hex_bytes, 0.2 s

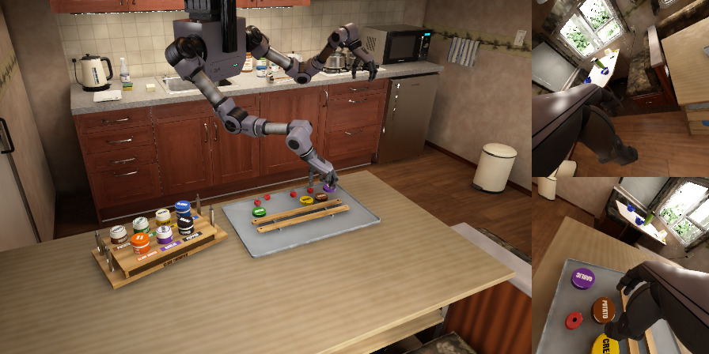R 226 759 1337, 0 100 0, 100 0 -10, 59, tips 15 10 124, 24 84 125, 5 84 125, -11 40 66, -27 38 60. L 466 458 1849, 0 100 0, -82 0 58, 66, tips 15 -6 125, 24 -88 125, 5 -87 126, -11 -40 66, -27 -38 59. Base. Camera 1673, 0 48 88, 100 -1 0

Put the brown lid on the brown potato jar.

8308368C68008008006098008008008008008008008008008008008008008008008008008008008008004ED800800800800800800800800800800800800800800800800800800
